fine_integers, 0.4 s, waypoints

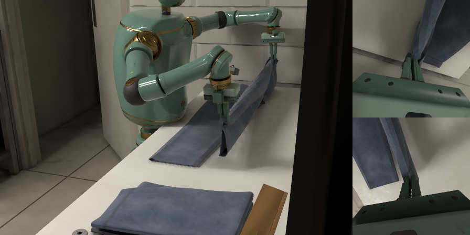R 466 -424 181, 3 21 -98, 100 -7 2, 4. L 456 503 189, 5 -1 -100, -100 -8 -5, 5. Base. Camera 872 -1826 700, -36 87 -33, 93 37 -4
46620,-42409,18076,-21901,-20510,-2533,412,45645,50263,18887,-22942,21092,-731,502,0,0,0

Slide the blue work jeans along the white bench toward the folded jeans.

45452,-42606,18075,-21488,-20902,-2480,116,44803,50495,18933,-22435,21514,-492,0,3,-16,0
